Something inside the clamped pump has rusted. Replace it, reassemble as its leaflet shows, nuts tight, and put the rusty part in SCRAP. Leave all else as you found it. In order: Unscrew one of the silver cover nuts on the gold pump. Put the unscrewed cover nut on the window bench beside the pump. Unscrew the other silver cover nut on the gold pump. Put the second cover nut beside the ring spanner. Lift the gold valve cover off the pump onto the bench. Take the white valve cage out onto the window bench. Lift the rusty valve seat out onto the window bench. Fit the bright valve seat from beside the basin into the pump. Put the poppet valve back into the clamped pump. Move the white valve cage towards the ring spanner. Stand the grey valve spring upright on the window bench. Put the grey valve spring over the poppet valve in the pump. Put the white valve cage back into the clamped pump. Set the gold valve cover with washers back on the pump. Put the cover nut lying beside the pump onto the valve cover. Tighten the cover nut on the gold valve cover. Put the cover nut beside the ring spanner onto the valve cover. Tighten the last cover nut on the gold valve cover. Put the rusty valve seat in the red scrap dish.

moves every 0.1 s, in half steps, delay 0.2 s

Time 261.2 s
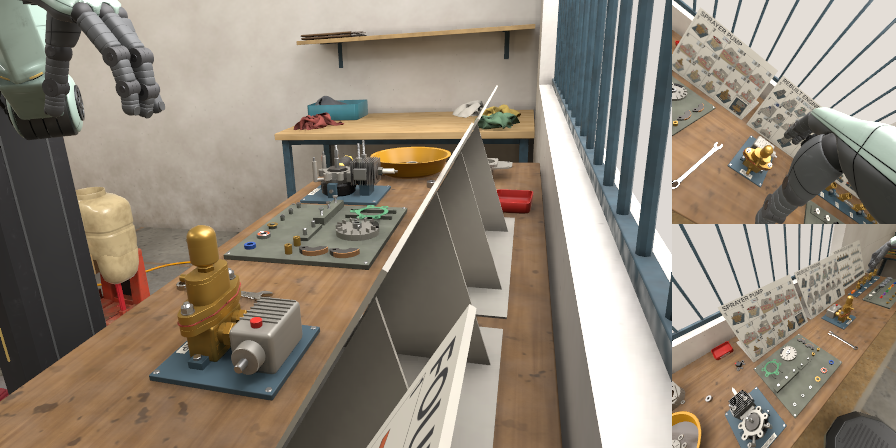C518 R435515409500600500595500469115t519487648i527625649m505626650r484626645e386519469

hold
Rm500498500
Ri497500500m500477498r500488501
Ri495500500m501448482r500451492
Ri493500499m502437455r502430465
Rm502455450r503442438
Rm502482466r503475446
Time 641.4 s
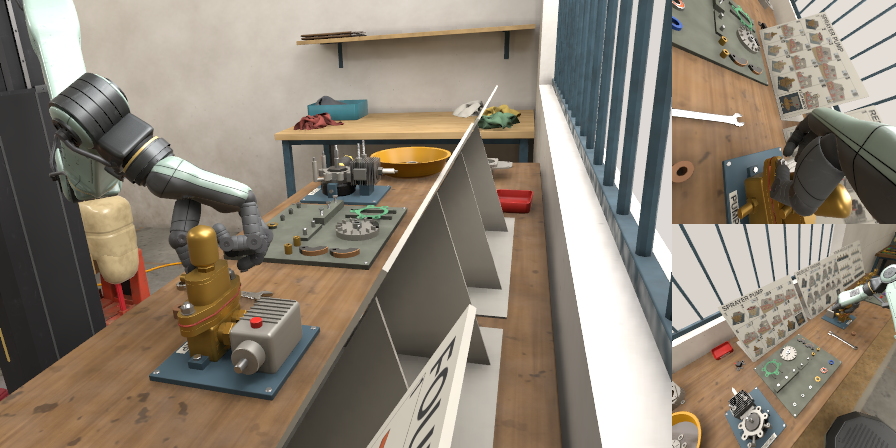C518 R465572409515594469592498538005t523539628i524574630m507553589r486549580e392549481

Rt499497500i500495500
Ri500495500
Ri501495500
Ri501495500
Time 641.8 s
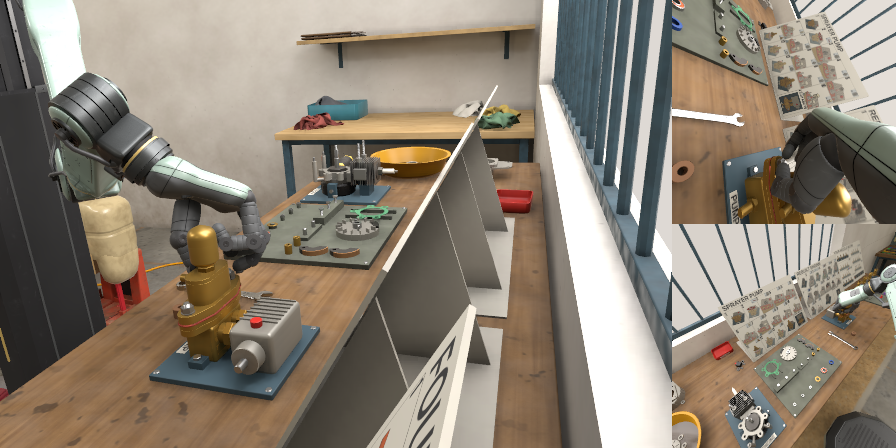C518 R465572409515594469592498538002t522539628i524568631m507553589r486549580e392549481

Rt500503500i500498499r500500499
Rt500506498i500497497m500500498r500500498
Rt501507498i501495497m501500497r500500497
Rt500506498i501494497m501500496r500500497
Ri501493497r500500497
Rt500507497i501492496m500500498r500501497
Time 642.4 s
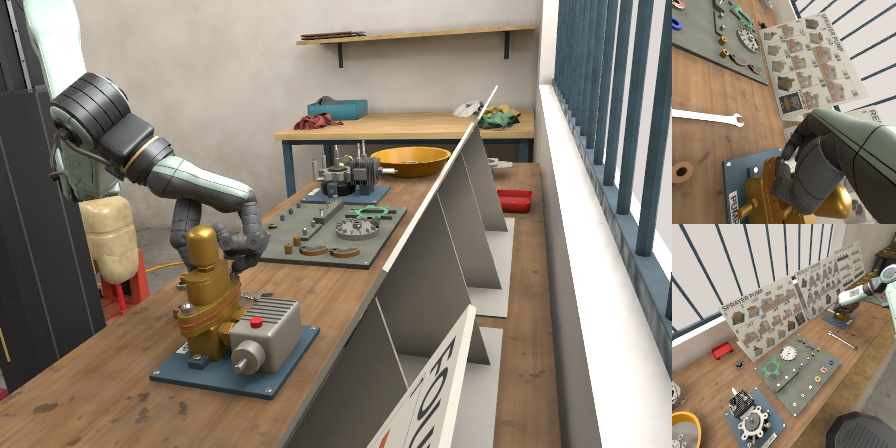C518 R466572409515594469592498538000t522540628i525567631m508553587r486549578e392549481

Rt501507497m500500498
Rt501508497i502491495
hold
Rt501509496i502490494m500500499r500500499
hold
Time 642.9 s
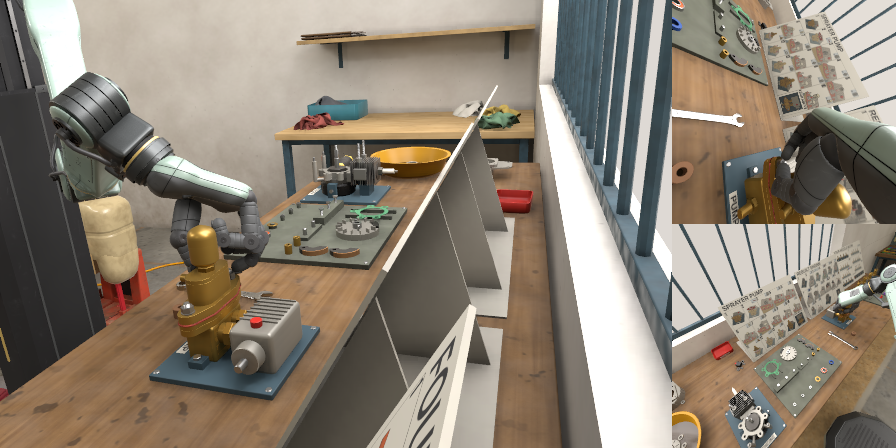C518 R466572409515594469592498538000t522541629i524567631m508553583r486550573e392549481

Rt501510495i502489493m500500499r500500499
hold
Rt501511495i502488493m500500498r500500499
Rt501512495
Rt501512494i503487492r500500499
R499502498t501513494i503486492
R500504500i503486491r500501499
Rt501514493i501485491m500500499
R500504500
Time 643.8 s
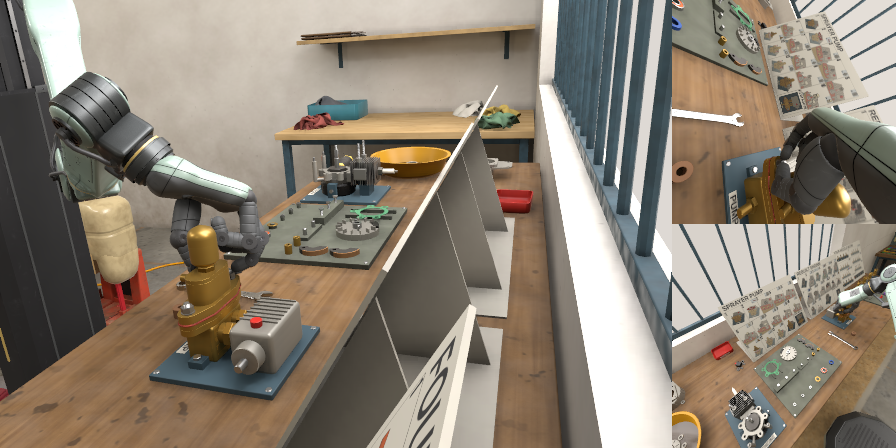C518 R466572409515594469592498538000t523541629i528567631m509553581r486550572e392549481

hold
R501504497500502500500t504516492i504484490m500500499r500500499
R501502497497516499500
R501502497495528498500t504517491i504483489m500500499r500500499
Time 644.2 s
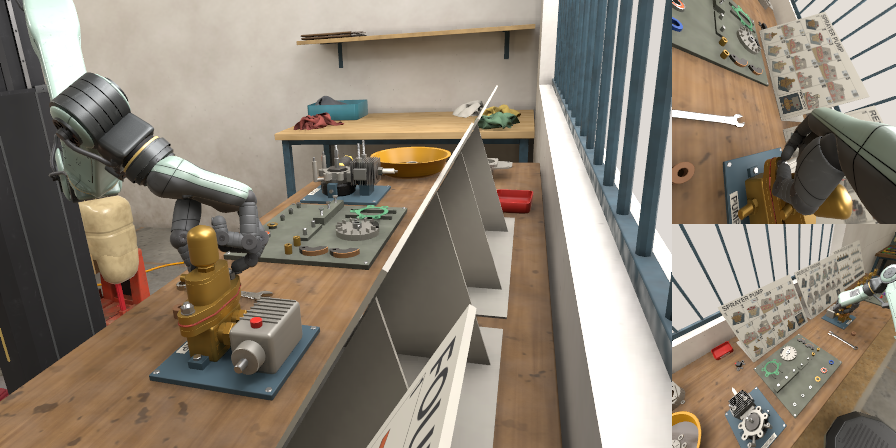C518 R465572410515594469592498538000t521541629i524567631m509553580r486551571e391549481

R501504497495534498500
R500504496493536499500t504518490i504482488m500501499r500500499
R500504496494536501500
R500504496494536501500t505519490i504481487m500500499r500501499
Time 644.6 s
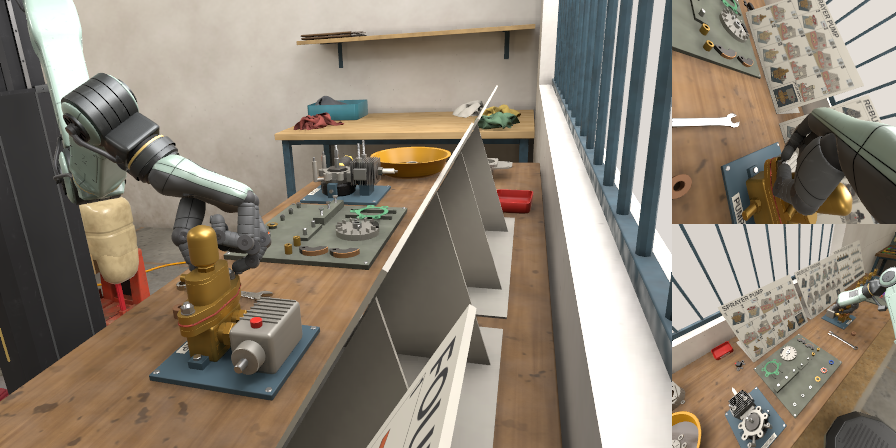C518 R465572410509593463598498518000t520541629i524567631m509553579r486551570e390553488

R500504496493536499500
R498504496493536499500t505521489i504480487m500500499r500501499
R498504496494536501500
R498504496494534501500t506522488i504479486m500500499r500500499
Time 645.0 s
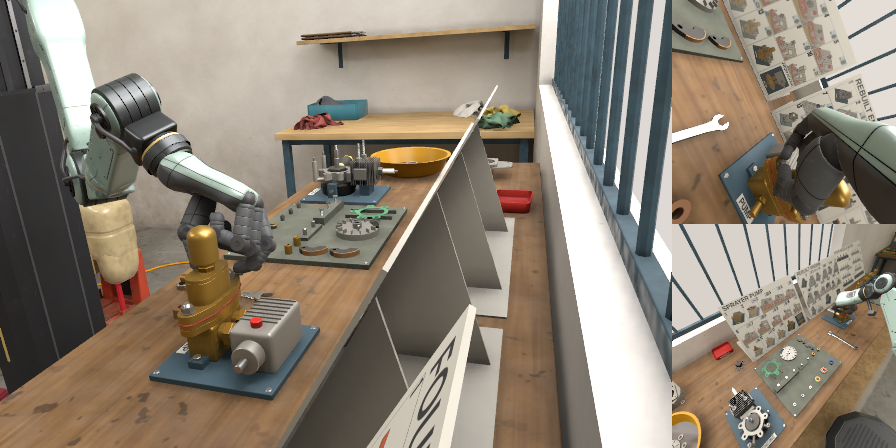C518 R465572409498591458600498492001t520541629i525567631m509553578r486551569e389555494

R498502494496520500500
Rt508523487m500500499r500500499
hold
hold
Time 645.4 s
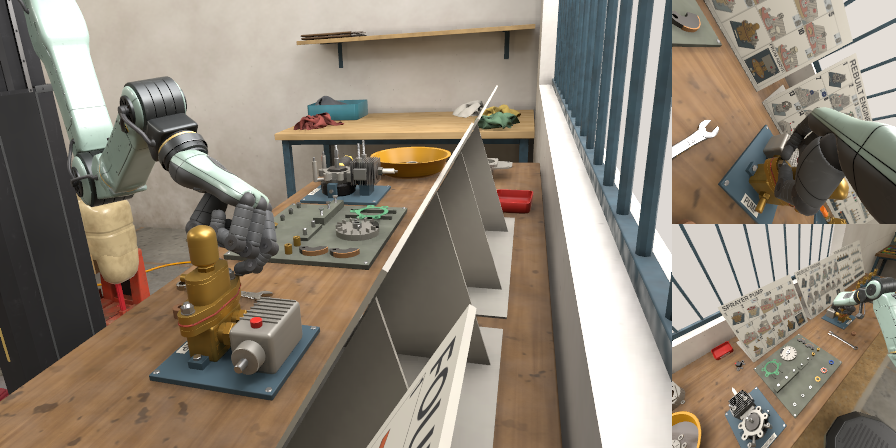C518 R465572409490589456597498475001t518540629i525567631m509553577r486552568e390556497

Rt505512494i502488494
Rt499500500i500499500
R496500495t500499500i500501500
hold
R499500498500502500500t500498500i500501499
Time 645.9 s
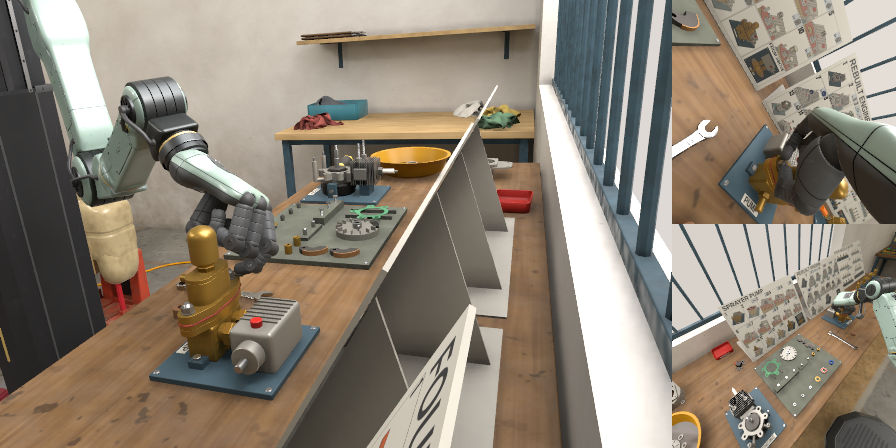C518 R465572409490589456597498474001t518540629i525568632m509554576r486552568e390556497

R500500500t500498500i500501500
Rt500495500i499506500m500500501r500500501
Rt502494500i499509500m500499506r500498506
Rt503497500m499500507r500497508
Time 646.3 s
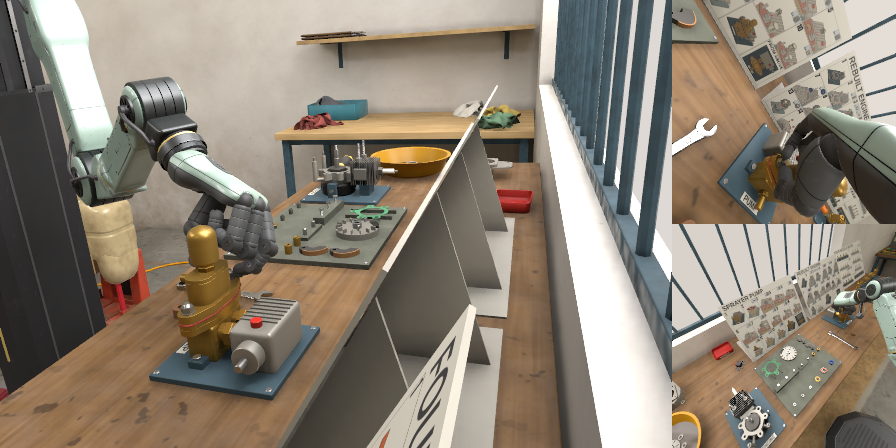C518 R465572409490589456596498473005t518537629i525570631m509554576r486552568e390556497

Rt503500500m499500507r500498508
Rt502502500i499500500m500500507r500499506
Rm500499506
R500498500
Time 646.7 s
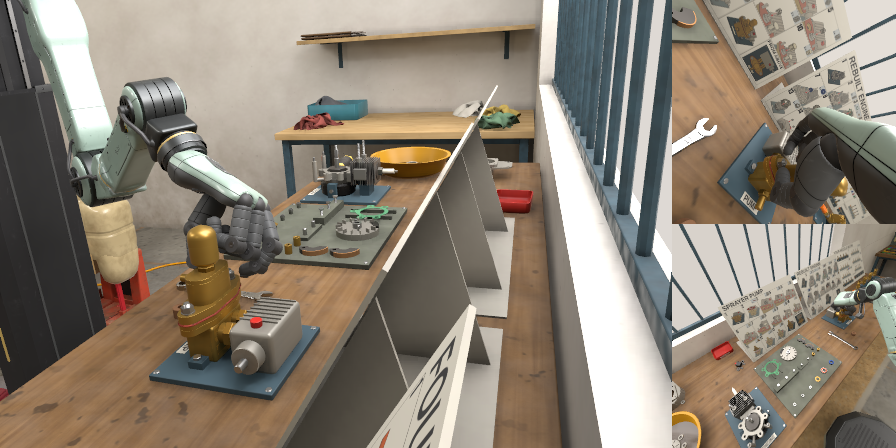C518 R465572409490589456596498473011t521535629i524578631m508553586r486549577e390556497

R502486504r500500501
R502472510502500499500i500500499
R500462515506498498500
R499460518512496497500
